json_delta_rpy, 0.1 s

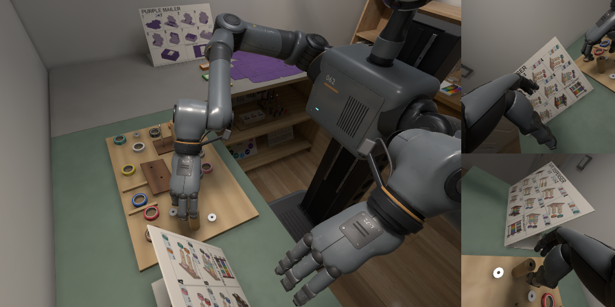R 621 54 136, 2 0 -100, 51 86 1, 48, tips 17 15 124, 26 78 125, 6 79 125, -13 40 66. L 498 322 269, 0 0 -100, -100 0 0, 96, tips 17 13 122, 29 -106 123, 6 -107 125, -18 -107 121. Base. Camera 707 388 660, -34 -62 -71, -90 44 5

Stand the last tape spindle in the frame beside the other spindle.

{"right": {"position": {"x": 0.5, "y": -0.4, "z": -10.1}, "grip": 0.40, "thumb": {"thumb_x": 0.0, "thumb_y": 1.1, "thumb_z": 0.0}, "index": {"index_x": -0.1, "index_y": -1.2, "index_z": 0.0}, "middle": {"middle_x": 0.0, "middle_y": -1.2, "middle_z": 0.0}}}
